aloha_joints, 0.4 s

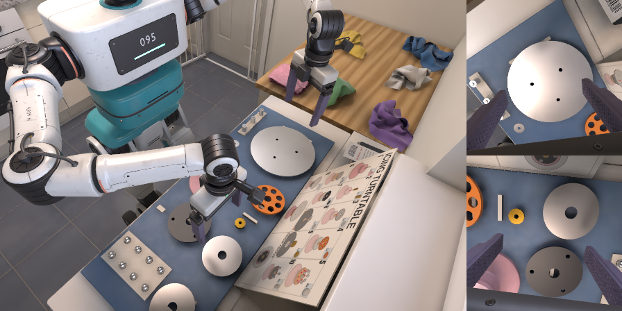R joints 89 29 -87 81 -91 93 -128, 529 -150 104, -1 0 -100, 0 -100 0, 122. L joints 125 40 -126 90 -63 80 -70, 500 251 186, 0 0 -100, 94 -34 0, 112. Torso joints 332. Base. Camera 735 -376 746, -38 49 -78, 76 65 4
[2.182, 0.694, -2.191, 1.574, -1.106, 1.390, -1.228, 0.88, 1.547, 0.505, -1.515, 1.413, -1.592, 1.615, -2.234, 0.95, 0.332, 0.000, 0.000, 0.000]

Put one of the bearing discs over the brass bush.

[2.182, 0.694, -2.191, 1.574, -1.106, 1.391, -1.229, 0.88, 1.512, 0.481, -1.531, 1.182, -1.626, 1.564, -2.441, 0.95, 0.332, 0.000, 0.000, 0.000]
